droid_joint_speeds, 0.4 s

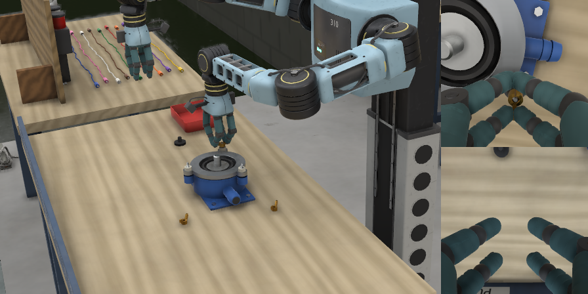R joints 105 39 -95 70 -80 98 122, 568 -251 252, 0 0 -100, 0 100 0, 22, tips 19 -19 131, 19 19 131, -19 19 131, -19 -19 131. L joints 79 11 -85 91 -101 92 -3, 429 -34 105, 0 -1 -100, 15 -99 1, 0, tips 19 3 129, 19 -6 130, -19 -7 130, -19 6 130. Torso joints 721. Base. Camera 1001 1622 907, -30 -86 -42, -93 35 -6

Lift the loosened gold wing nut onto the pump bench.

[0.00, 0.00, 0.00, 0.00, 0.00, 0.00, 0.00, 0.80, 0.000, 0.000, 0.000, 0.000, 0.000, 0.000, 0.000, 0.000, 0.000, 0.000, 0.000, 0.000, -0.15, 0.02, 0.16, 0.07, -0.15, 0.14, 2.21, 1.00, 0.000, 0.000, 0.000, 0.000, 0.000, 0.000, 0.000, 0.000, 0.000, 0.000, 0.000, 0.000, 0.000, 0.000, 0.000, 0.000]
